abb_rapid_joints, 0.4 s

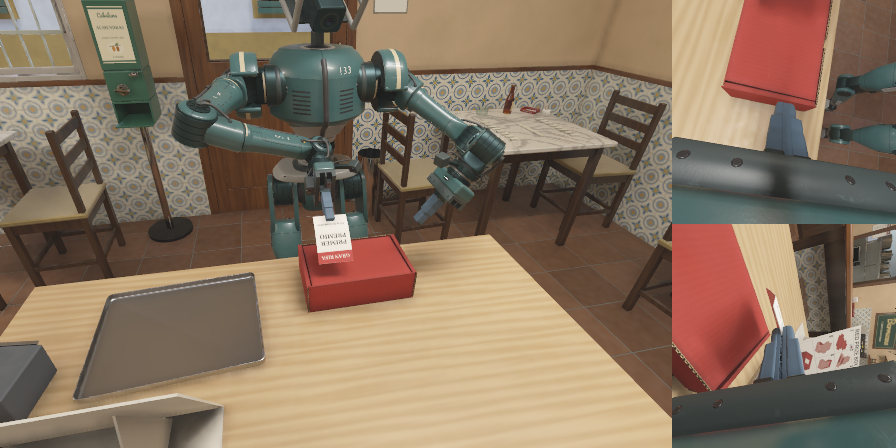R joints 89 22 -113 124 13 -97 24, 482 -54 1036, 92 -3 -40, 40 -1 92, 0. L joints 52 40 -41 89 92 -89 -53, 502 161 1021, -3 -60 -80, -100 0 3, 0. Torso joints 459. Base. Camera 1188 -194 1474, -82 18 -54, 21 98 1
T_ROB_R: MoveAbsJ [89.1,21.6,-113.3,123.7,13.5,-96.7,24.2], vmax, fine, tool0;
T_ROB_R: g_MoveTo 0.1;
T_ROB_L: MoveAbsJ [52.4,40.3,-40.9,89.0,92.1,-89.4,-52.9], vmax, fine, tool0;
T_ROB_L: g_MoveTo 0.0;
Set_torso [459.2];
Set_base [0.0,0.0,0.0];

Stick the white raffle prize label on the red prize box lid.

T_ROB_R: MoveAbsJ [87.0,12.8,-111.7,118.3,14.6,-98.4,24.1], vmax, fine, tool0;
T_ROB_R: g_MoveTo 0.0;
T_ROB_L: MoveAbsJ [58.3,33.2,-45.1,80.0,87.0,-90.9,-53.1], vmax, fine, tool0;
Set_base [-0.1,-0.3,0.0];
